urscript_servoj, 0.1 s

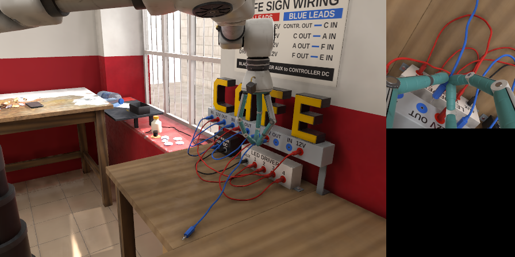R joints 100 42 -110 92 94 -74 -45, 652 -253 143, 5 0 -100, -6 100 0, 0, tips 0 -10 199, 2 2 199, -5 4 197. Torso joints 389. Base. Camera 54 -809 433, 54 78 -30, 82 -57 0
servoj([1.7536, 0.7368, -1.9240, 1.6068, 1.6421, -1.2953, -0.7820])
rq_move(255)
set_thumb([0.000, -0.010, 0.199])
set_index([0.002, 0.002, 0.199])
set_middle([-0.005, 0.004, 0.197])
set_torso([0.389])
set_base([0.000, 0.000, 0.0000])

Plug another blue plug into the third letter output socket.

servoj([1.7429, 0.7211, -1.9254, 1.5697, 1.6397, -1.2884, -0.7993])
rq_move(245)
set_thumb([0.000, 0.004, 0.194])
set_index([-0.015, -0.009, 0.190])
set_middle([0.007, -0.004, 0.192])
